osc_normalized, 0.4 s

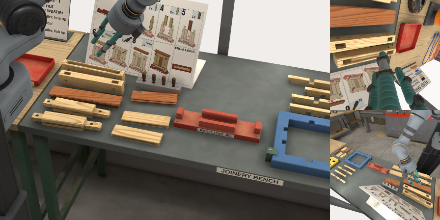R 515 -138 979, 10 57 -81, -75 58 31, 42. Base. Camera -831 -689 1914, 75 18 -64, 25 -97 3

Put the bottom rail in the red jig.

[0.244, 0.286, -0.167, 0.211, -0.060, 0.160, 0.35, 0.000, 0.000, 0.000]
